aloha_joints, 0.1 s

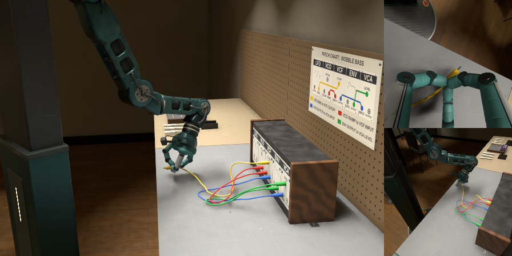R joints 4 17 60 -9 -111 -64, 377 28 32, -17 45 -87, 66 71 24, 3, tips 0 -11 135, 6 3 133, -10 6 135. Torso joints 821. Base. Camera -482 -1096 576, 62 73 -27, 76 -65 -2
[0.069, 0.305, 1.053, -0.159, -1.937, -1.117, 0.02, 0.000, -0.011, 0.135, 0.006, 0.003, 0.133, -0.010, 0.006, 0.135, 0.821, 0.000, 0.000, 0.000]

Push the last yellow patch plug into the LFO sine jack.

[0.070, 0.302, 1.065, -0.159, -1.949, -1.121, 0.00, 0.000, -0.008, 0.133, 0.005, 0.002, 0.132, -0.005, 0.003, 0.132, 0.821, 0.000, 0.000, 0.000]
